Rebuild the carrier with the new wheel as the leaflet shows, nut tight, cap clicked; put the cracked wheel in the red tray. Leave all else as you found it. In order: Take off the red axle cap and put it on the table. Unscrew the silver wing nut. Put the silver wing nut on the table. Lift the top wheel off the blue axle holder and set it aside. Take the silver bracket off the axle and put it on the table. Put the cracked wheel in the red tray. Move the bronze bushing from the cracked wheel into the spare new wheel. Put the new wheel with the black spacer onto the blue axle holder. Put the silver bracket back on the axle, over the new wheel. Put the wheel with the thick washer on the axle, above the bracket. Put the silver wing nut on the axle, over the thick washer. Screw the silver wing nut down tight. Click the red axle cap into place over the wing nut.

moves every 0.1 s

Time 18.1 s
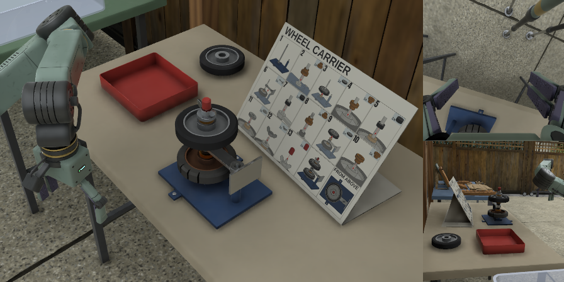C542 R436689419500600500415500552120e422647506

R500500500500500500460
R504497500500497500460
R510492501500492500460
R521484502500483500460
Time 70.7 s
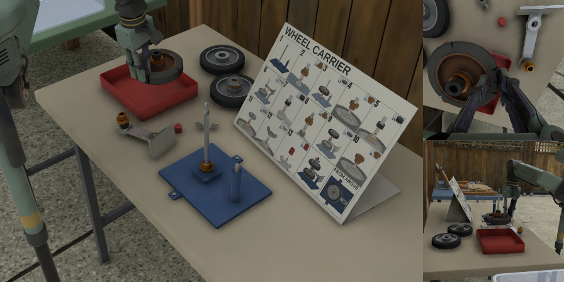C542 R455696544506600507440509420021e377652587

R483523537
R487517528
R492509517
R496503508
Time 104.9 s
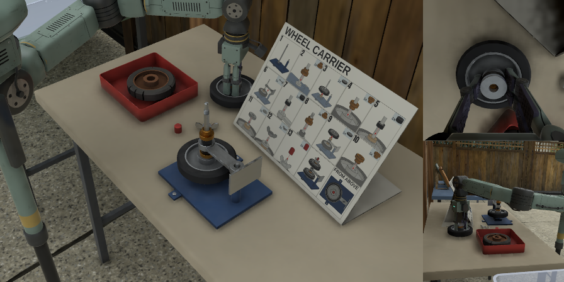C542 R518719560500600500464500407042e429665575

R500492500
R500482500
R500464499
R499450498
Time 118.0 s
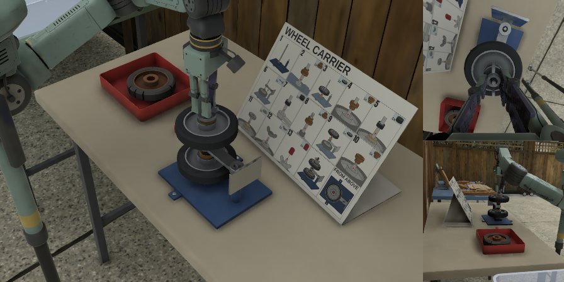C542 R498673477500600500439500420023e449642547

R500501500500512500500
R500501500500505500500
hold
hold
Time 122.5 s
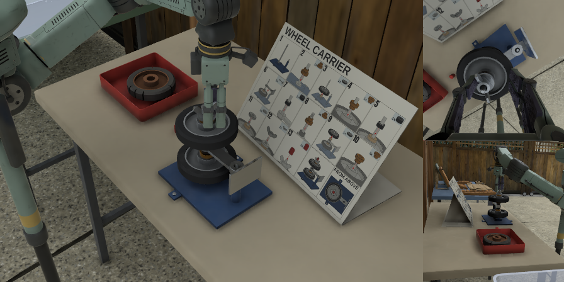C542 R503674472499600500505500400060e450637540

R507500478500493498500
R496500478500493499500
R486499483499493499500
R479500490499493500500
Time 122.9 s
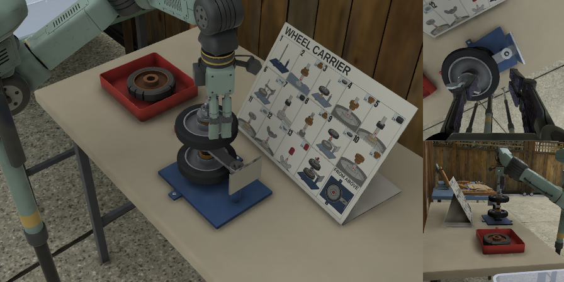C542 R502674464500600500517500401060e451635535

R479500501500493500500e496504511
R481500509500493500500e498511516
R488500518500493500500e495509518
R498499522500493501500
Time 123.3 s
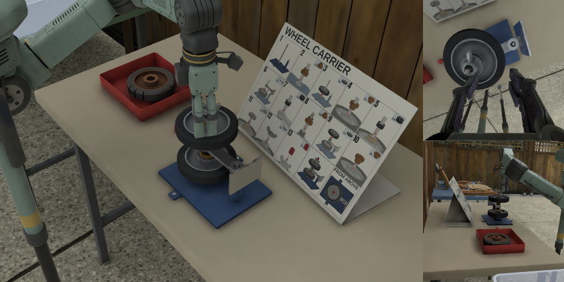C542 R495674467501600500527500404059e449637541

R509500522500492501500
R518500519500492500500
R526501511500493500500
R526501501500493500500
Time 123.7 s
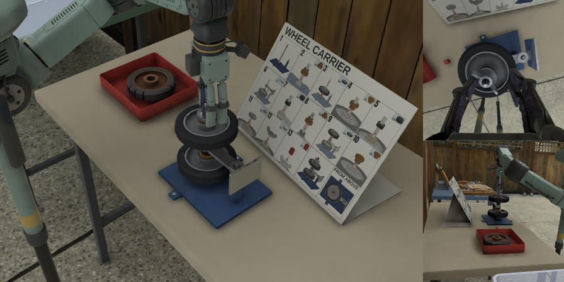C542 R502674474500600499538499407060e449638543

R522500491501493500500
R516499483500493500500
R505499479500494499500
R495500479500493499500
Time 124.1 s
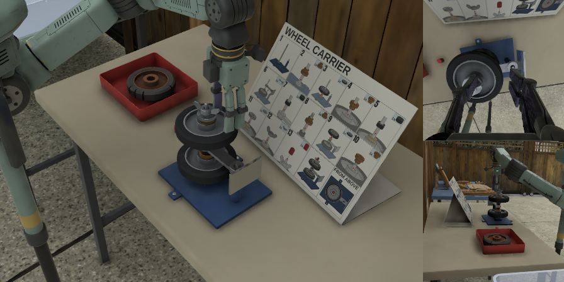C542 R508674469499600500548500412060e453637535

R485500483500493499500
R479500490500493499500
R478499501500493500500
R482499512500493500500
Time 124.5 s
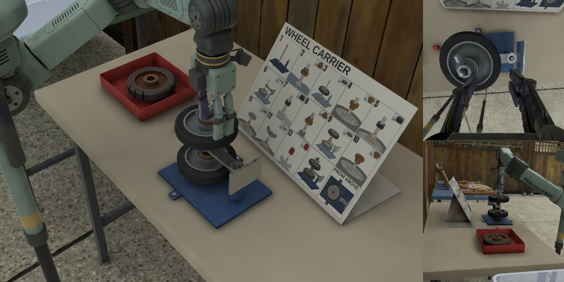C542 R501674465501600500557500418060e450634536

R490500519499493500500
R499500524500492501500
R510500524500492501500
R520500523501493500500
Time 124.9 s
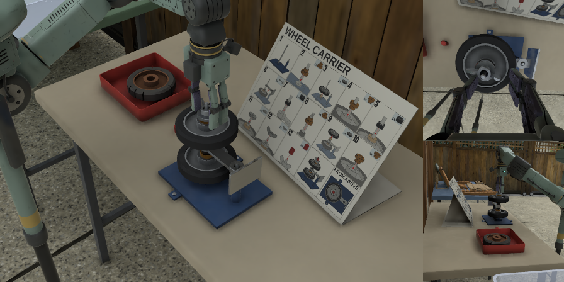C542 R500674473500600499566499425060e446634543

R521501513500494500500
R519500504500495500500
R512500501500497500500
hold
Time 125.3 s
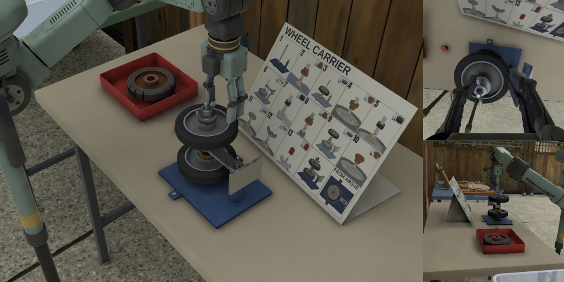C542 R507674477500600499571500430060e448635541

hold
hold
R493500501
R486500502e495500509
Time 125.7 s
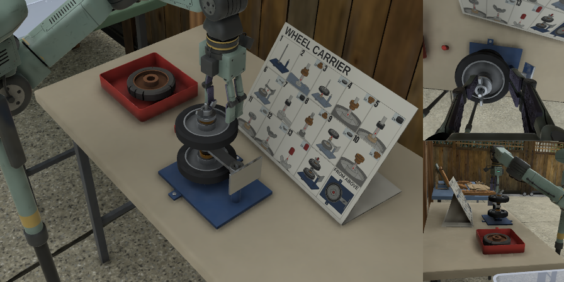C542 R505674477500600500571500430060e447634542

R485501501e495501509
R487502500500500500478e496501507
R487502500e498503507
R488501500e499505506
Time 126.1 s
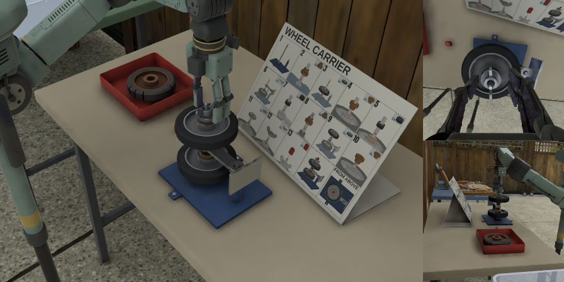C542 R499675477501600500571499430053e445635546

R493501500e500504503
hold
hold
R500500500500500501462
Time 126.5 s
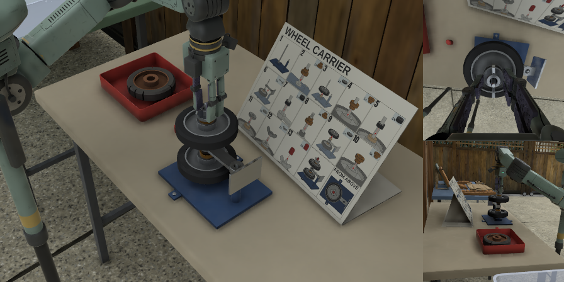C542 R498675477500600500571499430038e445636547

hold
hold
hold
hold
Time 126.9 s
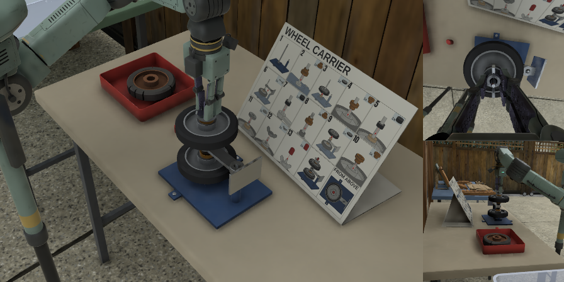C542 R498675477500600499571500430023e445636547

hold
hold
hold
R500500500500502500500
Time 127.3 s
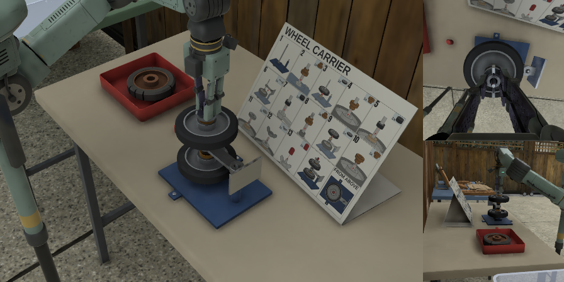C542 R498675477500600500571500430022e445636547

R500500500500511499500
R500500500500523499500
R500500500500536500500
R500500500500544500500
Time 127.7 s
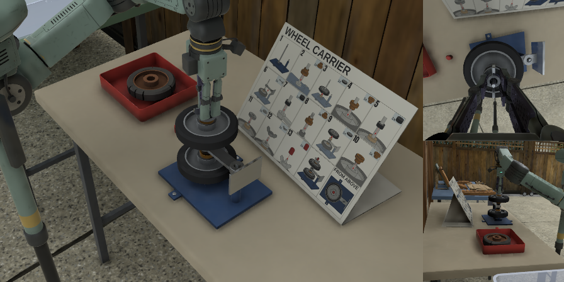C542 R498675477500600500536500407022e447639547

R500500500500542500500
R500500500500536500500
R500500500500534500500
R500500500500532500500
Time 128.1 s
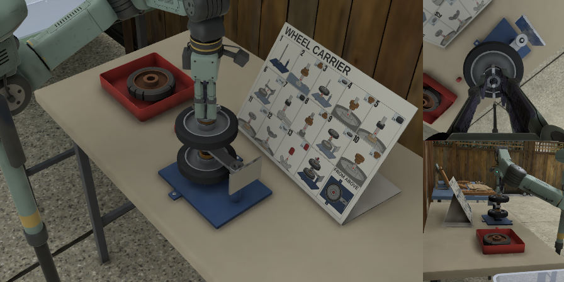C542 R498675477500600500484500401023e449644547

R500500500500528500500e500500500
R499500500500524500500
R500500500500513500500e498497501
R500500500500505500500
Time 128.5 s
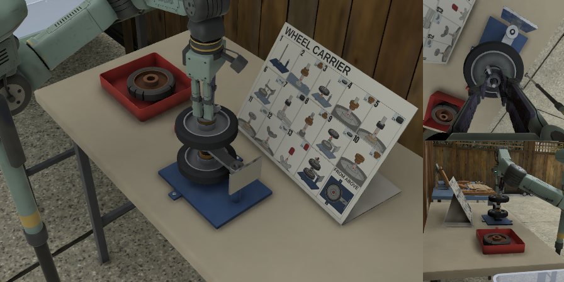C542 R498675477500600500458500409022e449643547

hold
hold
R500500500500501500515
hold
hold
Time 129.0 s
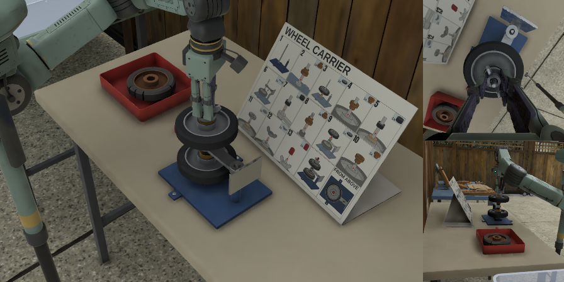C542 R498675477500600500457500410028e449643547

hold
hold
hold
R500495500
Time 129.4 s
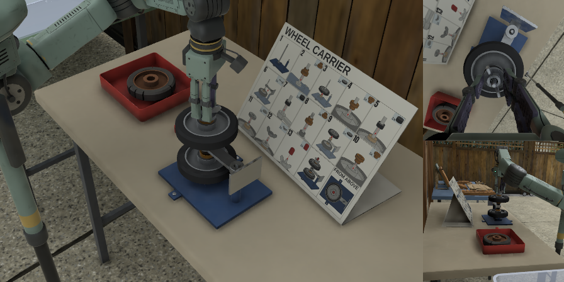C542 R498675477500600500457500410038e449643547

R500487500
R498478504
R494472511
R489476524
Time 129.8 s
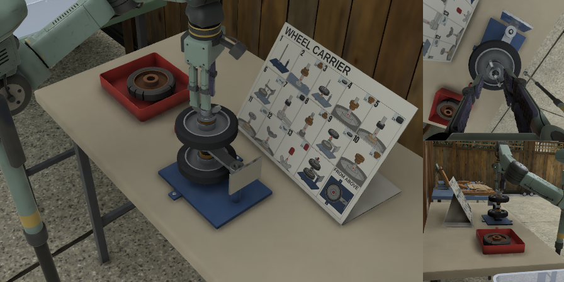C542 R497666480500600500457500410038e447639547

R483488539
R479504547
R479515547e464505539
R482527541e465509536
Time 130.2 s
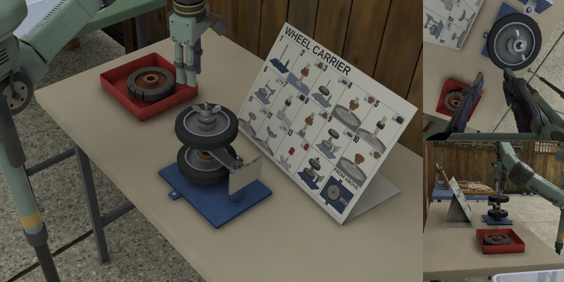C542 R489666498501600500457500410038e435640562

R485539533
R489548526
R491551521e476515522
R492551518e477511518
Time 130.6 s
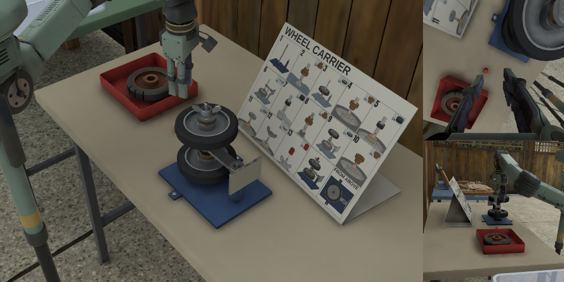C542 R484686511500600500457500410038e424648574

R492552517
R493552516
R493551516
R494542513
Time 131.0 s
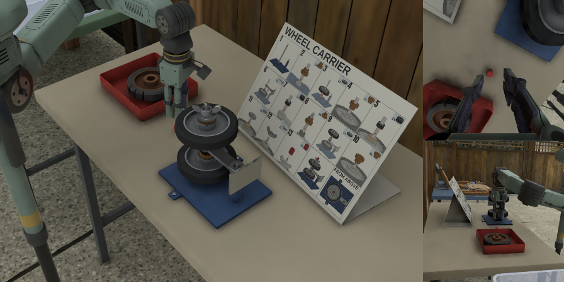C542 R480709518500600500457500410038e417658581

R495530510
R498516505
R499506502
hold
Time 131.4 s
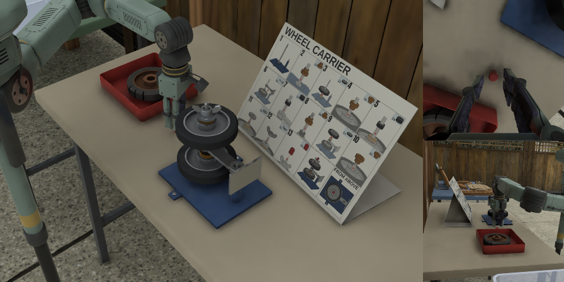C542 R479718521500600500457500410038e414663583

hold
R500500500
R500503500
R500509500
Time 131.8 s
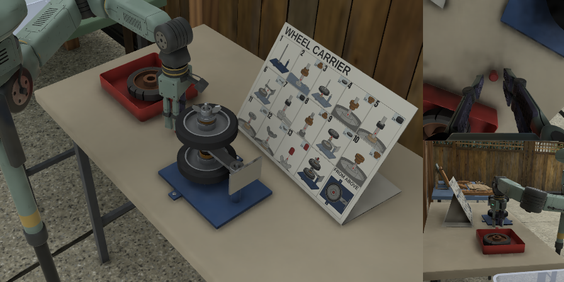C542 R479719521500600500457500410038e414663583

R499513500
R499513500
R500510500
hold
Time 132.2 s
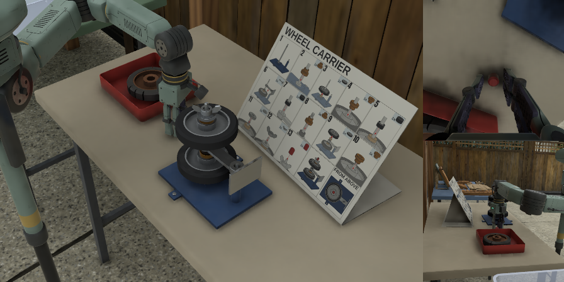C542 R479724521500600500457500410038e414665583

hold
R500500500500500500462
hold
hold
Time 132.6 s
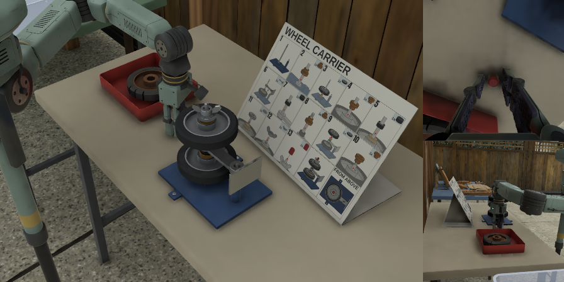C542 R479724521500600500457500410030e414665583

hold
hold
hold
hold
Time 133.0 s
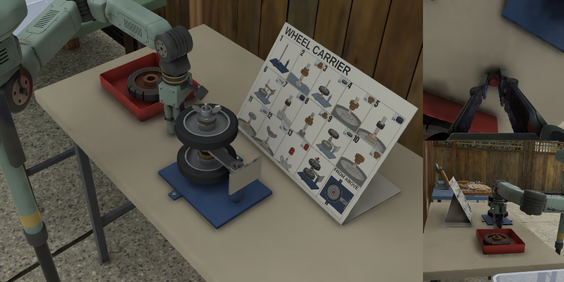C542 R479724521500600500457500410018e414665583

hold
hold
hold
R500492500
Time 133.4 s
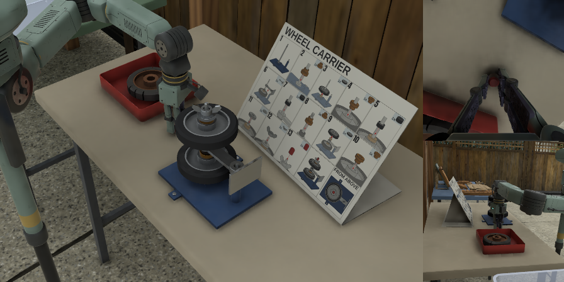C542 R479723521500600500457500410018e414665583

R500483499
R502470497500499500500
R504459493500498500500
R505452488500497500500e511478490
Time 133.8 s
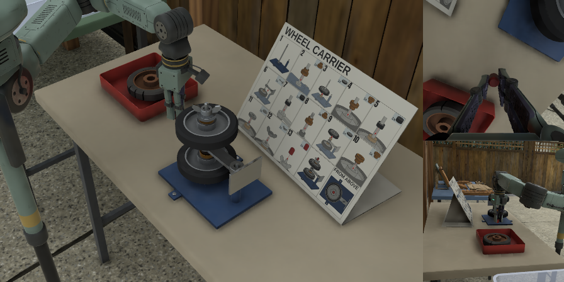C542 R480708519500600500458500409018e415659582

R506452485500497500500
R507452484500497501500
R508452483500496501500
R508452483500496500500
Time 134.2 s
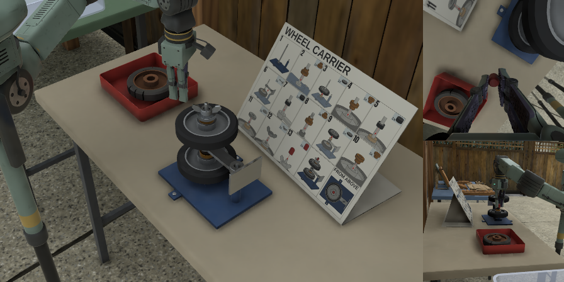C542 R483687511500600500464500407018e421648575

R508452482500496500500
R509455479500495500500
R511457475500494500500
R513464471500494500500
